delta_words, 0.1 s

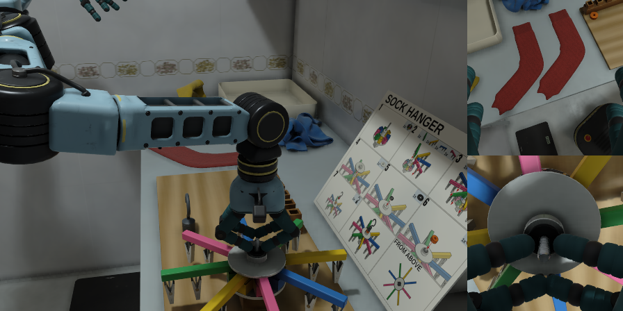R 34 439 608, 0 100 0, -100 0 0, 12, tips 19 -15 108, 19 14 108, -19 6 108, -19 -5 108. L -329 135 1270, 68 73 -3, -14 9 -99, 112, tips 19 66 131, 19 -66 131, -19 -66 131, -19 66 131. Base. Camera 1339, 0 41 91, 100 0 0

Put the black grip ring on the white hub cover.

R right 0t500498500i500501500m500502500r500499500 L right 0 tipaway 0 B500500500
